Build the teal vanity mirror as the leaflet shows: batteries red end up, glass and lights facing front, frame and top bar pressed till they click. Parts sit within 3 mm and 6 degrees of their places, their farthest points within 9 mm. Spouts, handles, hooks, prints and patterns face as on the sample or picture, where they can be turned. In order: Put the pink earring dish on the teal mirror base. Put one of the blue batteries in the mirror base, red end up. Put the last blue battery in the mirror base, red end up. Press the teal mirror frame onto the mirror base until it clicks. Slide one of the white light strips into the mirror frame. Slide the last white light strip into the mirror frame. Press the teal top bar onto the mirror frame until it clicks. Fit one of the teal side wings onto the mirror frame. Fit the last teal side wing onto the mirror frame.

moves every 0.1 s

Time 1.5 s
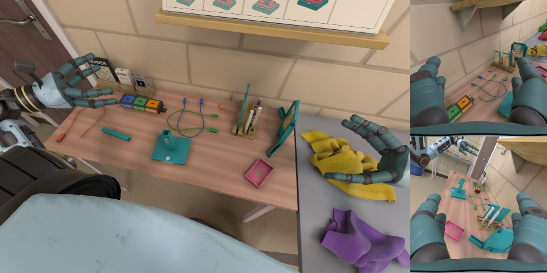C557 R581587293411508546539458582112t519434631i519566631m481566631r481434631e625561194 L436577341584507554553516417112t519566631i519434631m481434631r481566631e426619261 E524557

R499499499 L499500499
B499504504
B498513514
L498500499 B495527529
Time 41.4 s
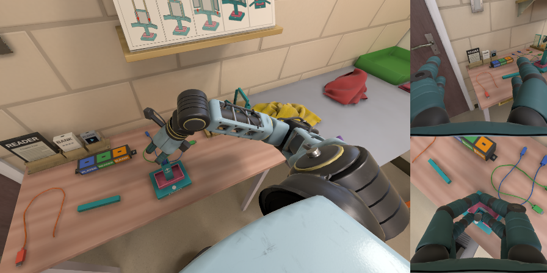C550 R469609324447584514543512590000t519495630i519508630m481512632r481486631e567595324 L376580220490507599598516509112t519566631i519434631m481434631r481566631e442621176 E461550

R501507499
R501507500
R501507500
R501507500i500496498
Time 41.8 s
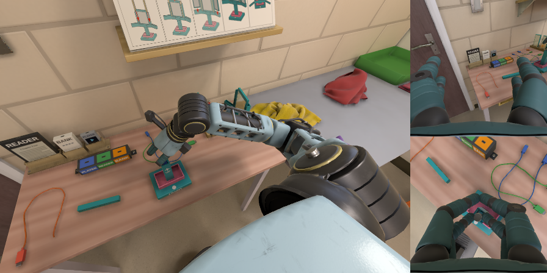C550 R469612324447584514543512590000t519495630i519508630m481512632r481486631e568596324 L376580220490507599598516509112t519566631i519434631m481434631r481566631e442621176 E461550

R501507499
R501507499
R501506499i500496499
R501507499
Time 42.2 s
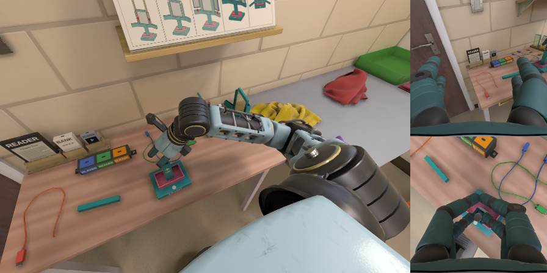C550 R469614324447584514543512590000t519495630i519508630m481512632r481486631e569596323 L376580220490507599598516509112t519566631i519434631m481434631r481566631e442621176 E461550

R501507499
Rt500501500i500498499m500495498r500505498
Rt500493501i500505500m500501499r500500499
Rt500485501i500512501m500507500r500495500
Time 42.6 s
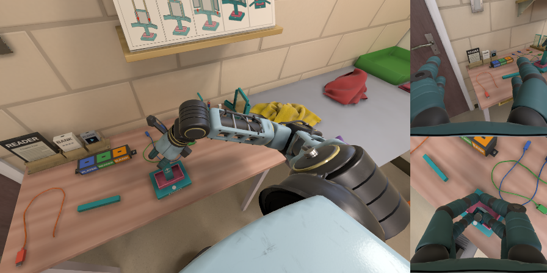C550 R469616324447584514543512590001t519492631i519510630m481513631r481485631e569597322 L376580220490507599598516509112t519566631i519434631m481434631r481566631e442621176 E461550

Rt500484500i500514500m500508499r500493500
Ri500511501m500509500r500493500
Rt500495500i500505500m500509500r500496500
Rm500509501r500499500
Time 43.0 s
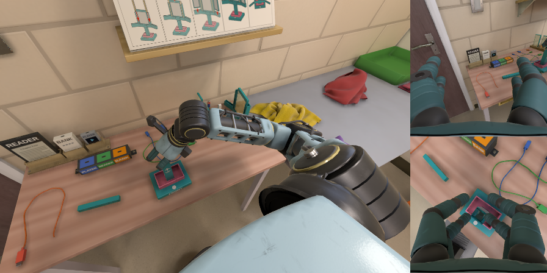C550 R469616324447584514543512589027t519478631i519521631m481519630r481479631e569597323 L376580220490507599598516509112t519566631i519434631m481434631r481566631e442621176 E461550

Rm500509501
Rt500501500m500501501
R503496499m500498500
R505490498
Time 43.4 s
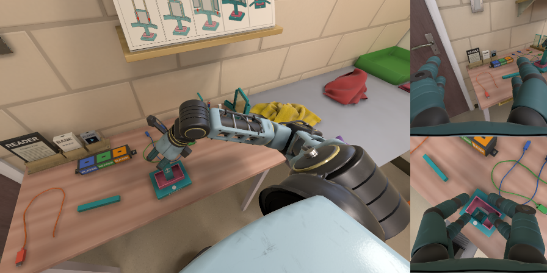C550 R469615324447584514543512589026t519479631i519521631m481523631r481479631e569597322 L376579220490507599598516509112t519566631i519434631m481434631r481566631e442621176 E461550

R510486504501501500500
R514485513501502500500
R520486526501504501500t500495500i500505500m500504500r500495500
R526488538501505501500
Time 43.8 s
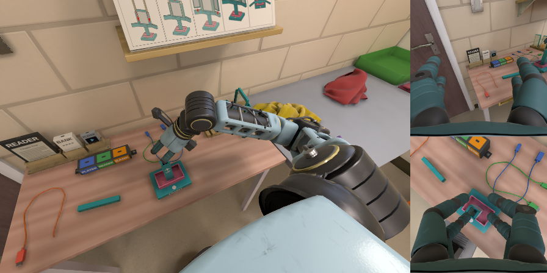C550 R474611328447583516545511589030t519477631i519523631m481523631r481477631e573594323 L376580220490507599598516509112t519566631i519434631m481434631r481566631e442621176 E461550

R530489548502507502500
R534490555502508503500e542464494
R536491558503508503500e542457493
R538491560504509504500e541453490
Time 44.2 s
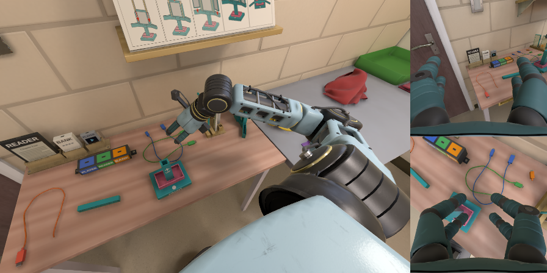C550 R482608343447582521551512585036t519474631i519526631m481526631r481474631e585584321 L376580220490507599598516509112t519566631i519434631m481434631r481566631e442621176 E461550

R539491560505509505500e537451488
R538491559506510506500e530461486
R537491559506510506500e522485484
R538492558507510506500e514509482
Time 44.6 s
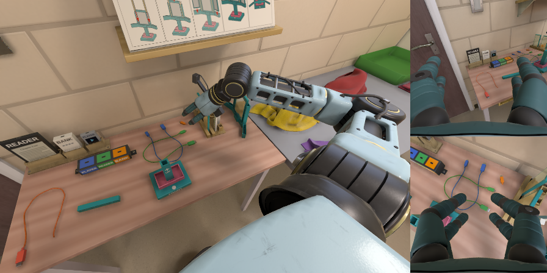C550 R495606364444577531559511580036t519474631i519526631m481526631r481474631e595572317 L376580220490507599598516509112t519566631i519434631m481434631r481566631e442621176 E461550

R539495559507511505500
R541499560506512505500
R540503561505513504500
R537507561504513502500
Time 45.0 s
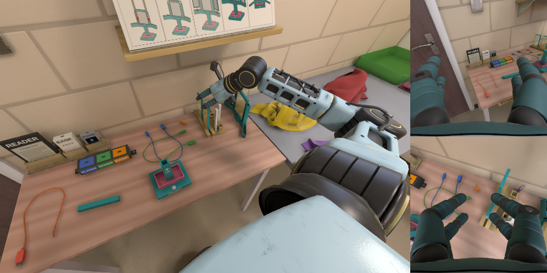C550 R507605383444572542568510573036t519474631i519526631m481526631r481474631e597577313 L376579220490507599598516509112t519566631i519434631m481434631r481566631e442621175 E461550

R531514561503512500500
R526521561501512498500
R521528560498511496500e478498523
R515534557495511493500
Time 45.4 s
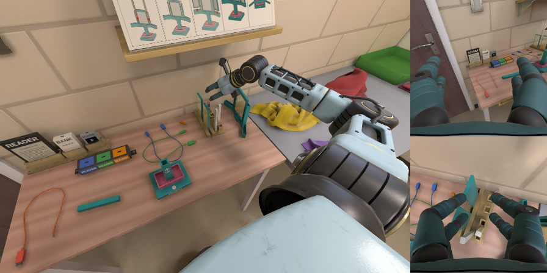C550 R515611402451573548576509564036t519474631i519526631m481526631r481474631e594575317 L376579220490507599598516509112t519566631i519434631m481434631r481566631e442621175 E461550

R507539550492509492500
R498541541490507490500
R492539531489504490500
R489535522489503490500
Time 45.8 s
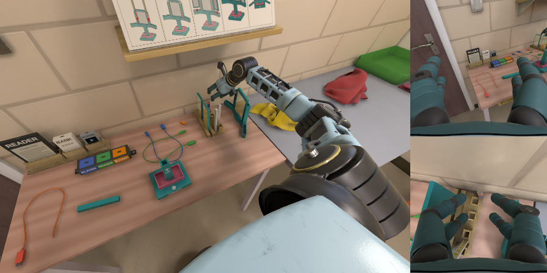C550 R517624415461581543581508558036t519474631i519526631m481526631r481474631e579584324 L376579220489507599598516509112t519566631i519434631m481434631r481566631e442621175 E461550

R489529514491502492500
R491523508492502493500
R493516503495501495500
hold
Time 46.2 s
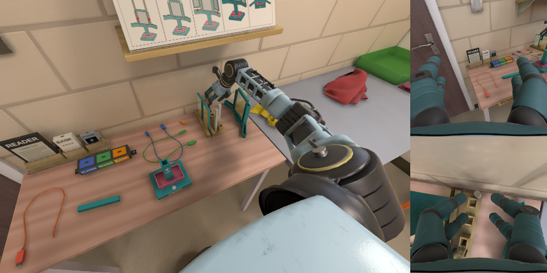C550 R515631418468587537583508555036t519474631i519526631m481526631r481474631e568586329 L376579220490507599598516509112t519566631i519434631m481434631r481566631e442621175 E461550

R497503499499500498500
hold
hold
hold
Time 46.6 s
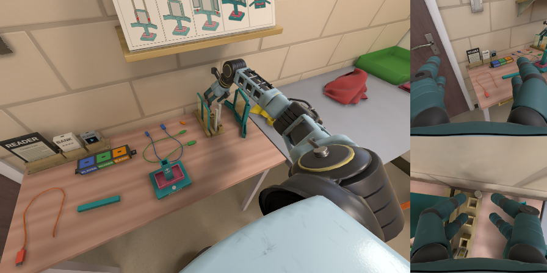C550 R515632418469588536583507555036t519474631i519526631m481526631r481474631e566586330 L376579220490507599598516509112t519566631i519434631m481434631r481566631e442621175 E461550

hold
hold
hold
R499499499
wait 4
R500503499t500505500i500495500m500495500r500505500
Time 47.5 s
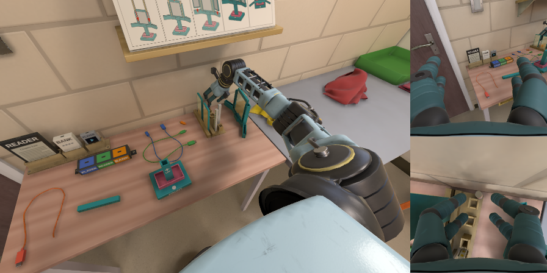C550 R514632418469588536583507555036t519474631i519526631m481526631r481474631e566586330 L376579220490507599598516509112t519566631i519434631m481434631r481566631e442621175 E461550

R499508500
R498515501t500501500i500498500m500499500r500502500
R497519502t500505498i500493498m500493498r500507498
R497520502t500501500i500499500m500499500r500501500
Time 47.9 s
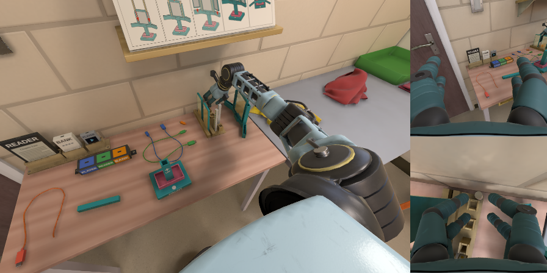C550 R514636419469588536583507555026t519479630i519521630m481521630r481479630e564587330 L376579220490507599598516509112t519566631i519434631m481434631r481566631e442621175 E461550

R497518502t500505499i500494499m500493499r500506499
R498514501t500507498i500490497m500490497r500510497
R499511500t500504501i500497501m500497501r500503501
R500507500500500500500t500503501i500498501m500498501r500502501
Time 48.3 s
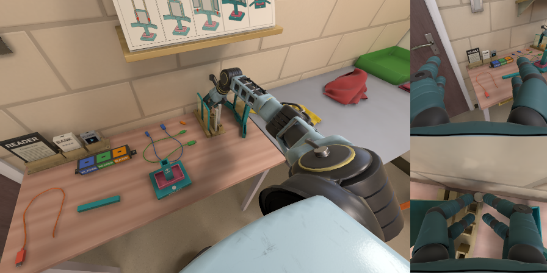C550 R513641419469588536583507555014t519485630i519515630m481514630r481486630e562589330 L376579220490507599598516509112t519566631i519434631m481434631r481566631e442621175 E461550

R500504500t500501502i500499502m500499502r500501502
Rt500504500i500497501m500497501r500503501
Rt500505500i500496500m500496500r500504500
R501500499t500503500i500495500m500495500r500505500
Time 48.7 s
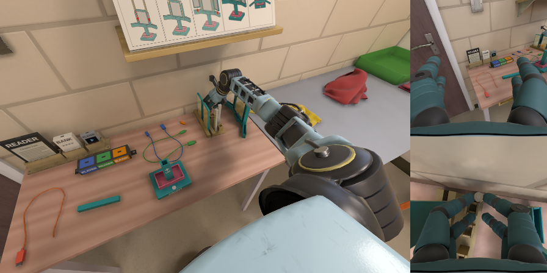C550 R513642419469588536583507555011t519487631i519514631m481512631r481488631e561589330 L376579220490507599598516509112t519566631i519434631m481434631r481566631e442621175 E461550

Rt500499500i500500499m500495500r500505500
Rm500495500r500505500
Rt500500499i500500499m500495500r500505500
Rm500495500r500505500
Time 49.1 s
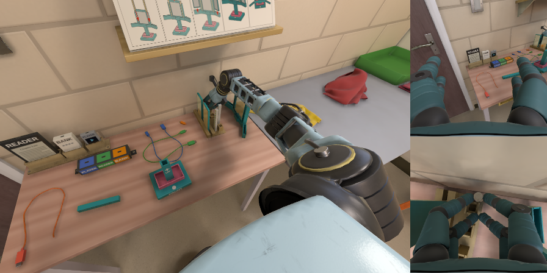C550 R513642419469588536583507555013t519486631i519514631m481508631r481492631e561589330 L376579220490507599598516509112t519566631i519434631m481434631r481566631e442621175 E461550

R500499499t500505498i500494498m500495497r500505497
R500494499t500508497i500488496m500491495r500509495
R500489499t500505498i500492497m500495496r500506496
R500484499m500495497
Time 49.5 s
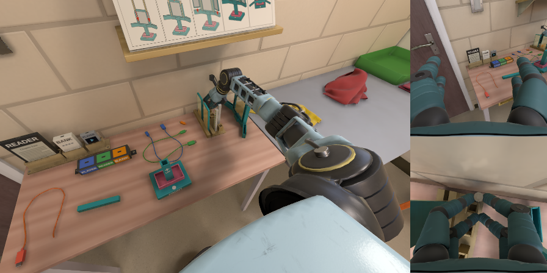C550 R513641419469588536583507555009t519487630i519513631m481506630r481494630e561589330 L376579220490507599598516509112t519566631i519434631m481434631r481566631e442621175 E461550

R500482499t500505499
R500486499i500492498m500494498
R500491499i500492497
Rt500505498i500491497m500493497r500506497
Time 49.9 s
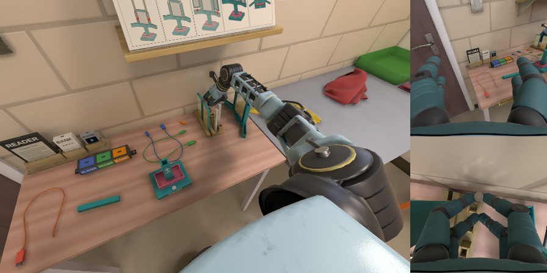C550 R513637419469588536583507555009t519488631i519513631m481506630r481494630e562588330 L376579220490507599598516509112t519566631i519434631m481434631r481566631e442621175 E461550

hold
Ri500490496r500507497
Rt500506498m500493497
R501498499m500492497r500508497
R502493497501500501500i500489496
